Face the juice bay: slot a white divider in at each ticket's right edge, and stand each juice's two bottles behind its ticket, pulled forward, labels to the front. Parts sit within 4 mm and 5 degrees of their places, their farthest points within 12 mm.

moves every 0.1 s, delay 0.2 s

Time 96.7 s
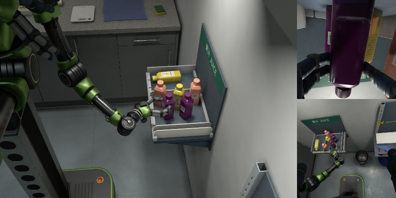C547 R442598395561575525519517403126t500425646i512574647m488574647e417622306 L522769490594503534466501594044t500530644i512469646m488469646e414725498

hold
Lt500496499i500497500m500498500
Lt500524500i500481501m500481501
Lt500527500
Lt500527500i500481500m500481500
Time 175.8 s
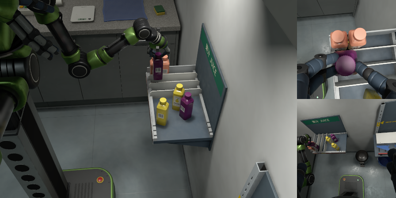C547 R443598395561575525519517403126t500425646i512574647m488574647e417622306 L514739547503592539599501488023t500520644i512480646m488480646e418724513

L495532500
L494523500
L493514500
L493509500
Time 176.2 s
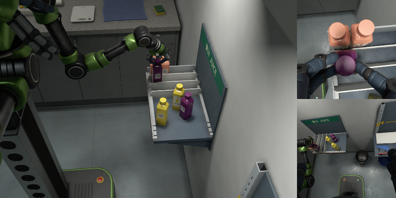C547 R443598395561575525519517403126t500425646i512574647m488574647e417622306 L514750547503592538599502489023t500520644i512480646m488480646e414725512

hold
hold
L498500501
L498499501
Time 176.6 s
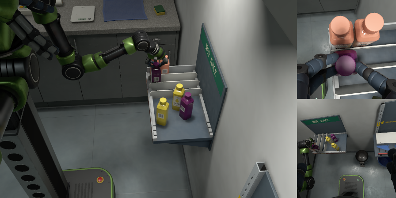C547 R442598395561575525519517403126t500425646i512574647m488574647e417622306 L512753547503592538599501489023t500520644i512480646m488480646e411726512

hold
hold
hold
Lt500503500i500493500m500491500
Lt500511500i500492500m500492500
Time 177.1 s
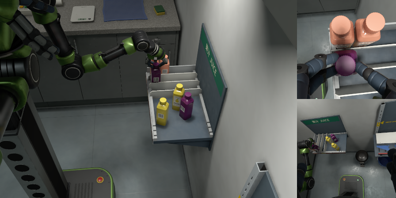C547 R443598395561575525519517403126t500425646i512574647m488574647e417622306 L512753547503592538599501489023t500520644i512480646m488480646e411726512

Li500493499m500493499
L499501501t500511500i500492500m500492500
L499501501t500504500i500496500m500496500
Lt500500501i500498501m500499501
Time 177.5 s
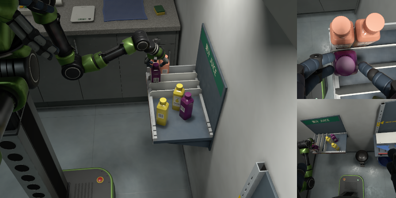C547 R442598395561575525519517403126t500425646i512574647m488574647e417622306 L512753547503592538599501489041t500530644i512472646m488472646e411726512

hold
hold
Li500501500
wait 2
L498487501t500501500m500499500
L498475500500502500500
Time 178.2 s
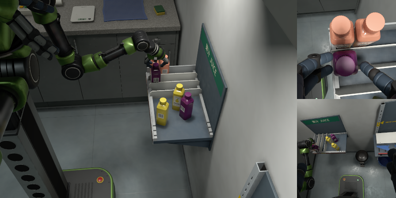C547 R442598395561575525519517403126t500425646i512574647m488574647e417622306 L512753547503592538599501489043t500531645i512470647m488471646e411726512

L499472496500508500500
L499477489500515500500
L499484478500520500500
L499488467500522499500
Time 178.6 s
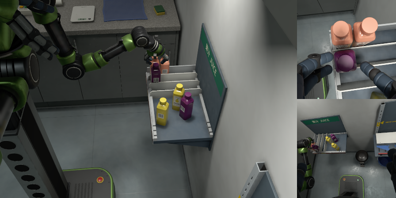C547 R443598395561575525519517403126t500425646i512574647m488574647e417622306 L512746545506592538598501482044t500531645i512470647m488470646e412725512

L499491456500523499500
L500493448500523499500
L502495443500523499500
L503497441500522500500
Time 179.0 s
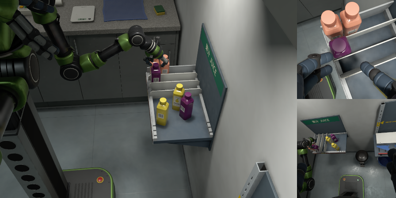C547 R442598395561575525519517403126t500425646i512574647m488574647e417622306 L512742532516592536590501457044t500531645i512470647m488470646e409726510

L504499441500522500500
L504499441500522499500
L504500442500523499500
L504501444500523499500
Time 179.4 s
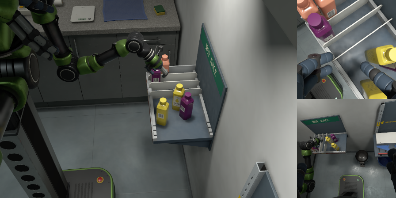C547 R443598395561575525519517403126t500425646i512574647m488574647e417622306 L514741512525592531576501435044t500531645i512470647m488470646e408726509

L505502447499523499500
L505503450499523499500
L504505456499523499500
L504506463500522499500
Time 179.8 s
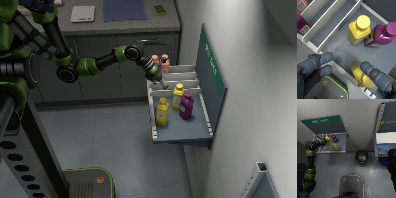C547 R442598395561575525519517403126t500425646i512574647m488574647e417622306 L516742493533591524557501418044t500531645i512470647m488470646e409726507

L502510474500519499500
L501512484499516499500
L499509493499510499500
L499505498
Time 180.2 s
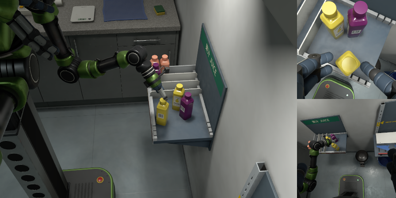C547 R443598395561575525519517403126t500425646i512574647m488574647e417622306 L518745482539591516537501407044t500531645i512470647m488470646e411726507

hold
hold
hold
L499509501
L499518502
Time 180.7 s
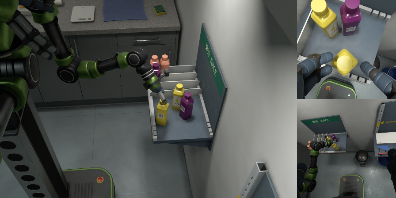C547 R442598395561575525519517403126t500425646i512574647m488574647e417622306 L518746482540591514533500405044t500531645i512470647m488470646e410726507

L499521502
L499517502
hold
hold
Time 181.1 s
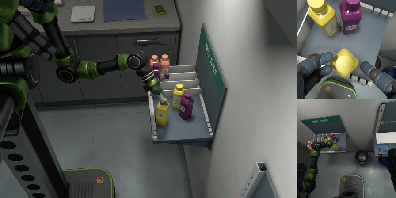C547 R443598395561575525519517403126t500425646i512574647m488574647e417622306 L518752482540591514533500405044t500531645i512470647m488470646e409726507

L499501501
hold
hold
hold
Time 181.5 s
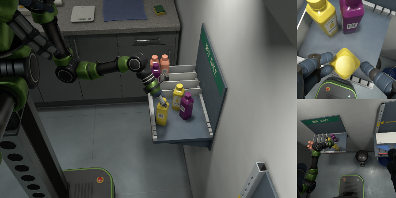C547 R442598395561575525519517403126t500425646i512574647m488574647e417622306 L518753482540591514533500405044t500531645i512470647m488470646e408726507

Lt500492500i500508500m500508500
Lt500488500i500512500m500512500
Lt500488500i500512500m500512500
Lt500498500i500502500m500502500
Lt500494497i500505498m500504498
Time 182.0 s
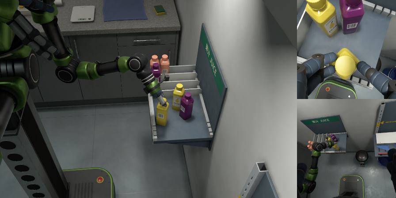C547 R442598395561575525519517403126t500425646i512574647m488574647e417622306 L518753482540591514533500405027t500523646i512479647m488478647e408726507

Lt500487494i500510496m500510496
Lt500483493i500514495m500514495
hold
Lt500484494i500515495m500515495
hold
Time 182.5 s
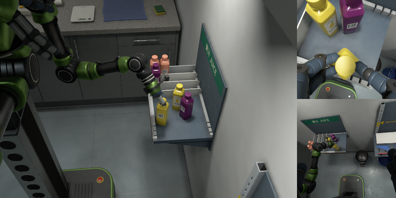C547 R443598395561575525519517403126t500425646i512574647m488574647e417622306 L518754482540591514533500405024t500520644i512480646m488479646e408726507

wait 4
L498498501
hold
hold
L499498501
hold
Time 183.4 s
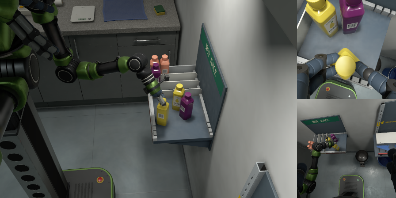C547 R443598395561575525519517403126t500425646i512574647m488574647e417622306 L518754482540591514533500405023t500520644i512480646m488480646e408726507

hold
L499491501
L498482502
L498468505500497500500
L497457510499494500500
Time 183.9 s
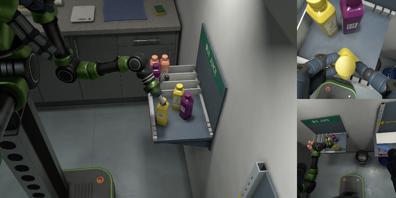C547 R443598395561575525519517403126t500425646i512574647m488574647e417622306 L518752482540591514533500405023t500520644i512480646m488480646e409726507

L495452524499492500500
L492454539498492501500
L491464553498492501500
L492475562499491501500
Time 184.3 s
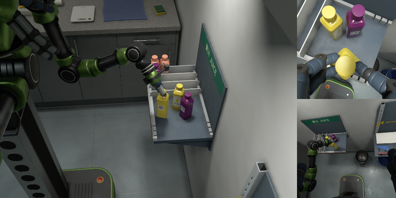C547 R443598395561575525519517403126t500425646i512574647m488574647e417622306 L516736490538591515540499408023t500520644i512480646m488480646e412726507

L495487566500488501500
L497496568501485501500
L498503567501482502500
L499507565502482502500
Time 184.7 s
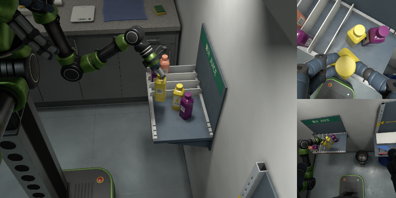C547 R442598395561575525519517403126t500425646i512574647m488574647e417622306 L515732509535592519550498414023t500520644i512480646m488480646e413725510

L499509555502484501500
L498510543502487501500
L498507526
L498503513501496500500
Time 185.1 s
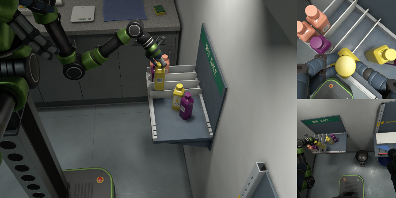C547 R443598395561575525519517403126t500425646i512574647m488574647e417622306 L515735528529592526566500425023t500520644i512480646m488480646e413725512

hold
hold
hold
hold
